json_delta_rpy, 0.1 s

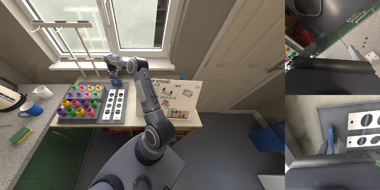R 639 -324 75, 0 0 -100, -71 71 0, 30. L 343 464 322, 0 0 -100, 0 100 0, 110. Base. Head -45 53. Camera 26 -52 687, 43 -43 -80, -70 -71 0

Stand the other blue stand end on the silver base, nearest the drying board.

{"right": {"rotation": {"roll": 0.0, "pitch": 0.1, "yaw": 0.0}, "grip": 0.00}}
